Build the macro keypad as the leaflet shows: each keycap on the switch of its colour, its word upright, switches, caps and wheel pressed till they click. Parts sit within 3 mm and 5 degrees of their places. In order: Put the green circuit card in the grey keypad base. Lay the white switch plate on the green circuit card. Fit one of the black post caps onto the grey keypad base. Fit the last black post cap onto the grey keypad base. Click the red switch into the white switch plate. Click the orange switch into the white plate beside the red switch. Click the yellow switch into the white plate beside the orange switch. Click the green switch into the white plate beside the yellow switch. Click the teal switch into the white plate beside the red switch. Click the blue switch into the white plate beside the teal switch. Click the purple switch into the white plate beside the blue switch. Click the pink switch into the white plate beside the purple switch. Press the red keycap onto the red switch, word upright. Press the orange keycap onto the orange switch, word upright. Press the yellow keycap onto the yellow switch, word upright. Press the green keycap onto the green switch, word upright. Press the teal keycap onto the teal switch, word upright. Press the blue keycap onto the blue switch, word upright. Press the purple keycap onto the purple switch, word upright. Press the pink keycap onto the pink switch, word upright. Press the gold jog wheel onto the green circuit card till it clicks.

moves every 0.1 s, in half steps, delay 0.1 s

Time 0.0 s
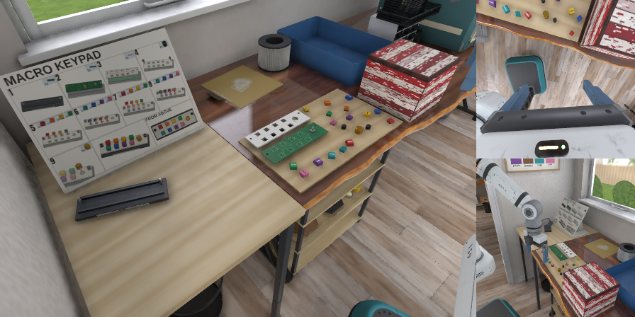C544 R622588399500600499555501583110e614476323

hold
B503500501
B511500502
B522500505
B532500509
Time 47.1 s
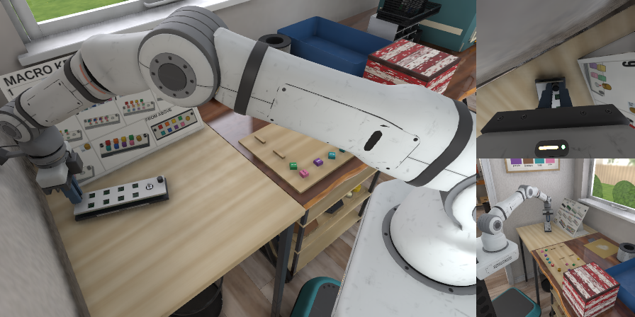C544 R399638361500600500473500596013e481541338

hold
hold
R498506499
R500498500
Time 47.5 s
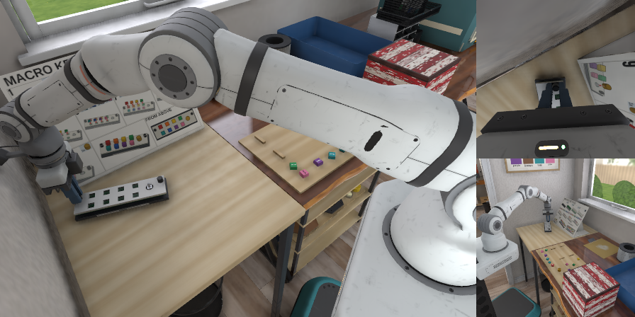C544 R399638361500600500473500596013e481541338

R500496500
hold
hold
R500496500500500500510
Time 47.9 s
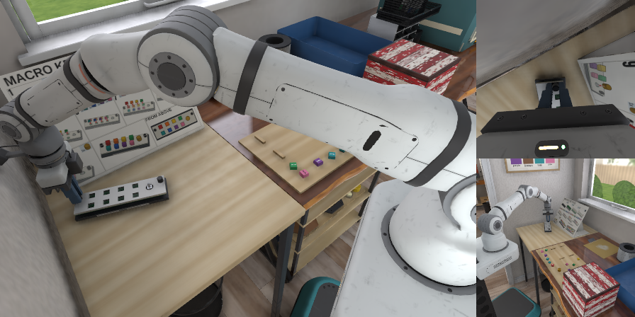C544 R399638361500600500473500596013e481541338

R500496500500500500505
hold
hold
R501500498
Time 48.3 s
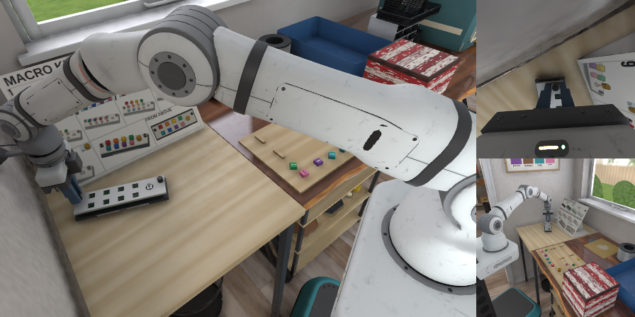C544 R398638361500600500473500596018e481541338

hold
hold
hold
R502482501
R508466502500500500508
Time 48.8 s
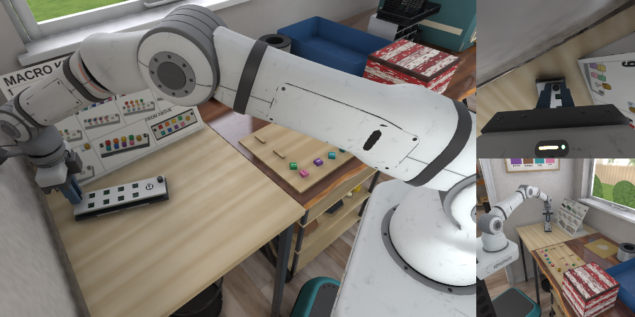C544 R399637361500600500473500596018e481540338

R535460512501500498500
R568468521
R595480531502500496500
R608492536
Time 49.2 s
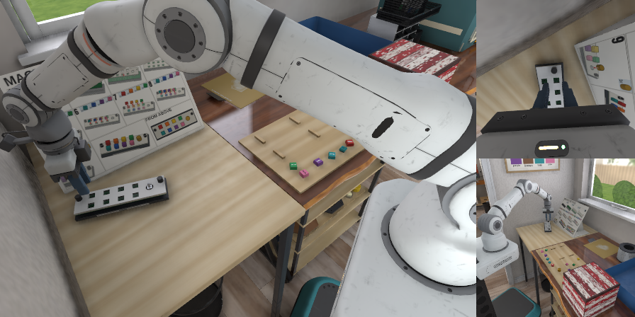C544 R411630365501600501473500596026e488525339

R611500535500500496500
R611500538501500494500
R611500538501500494500
R612500536501500494500
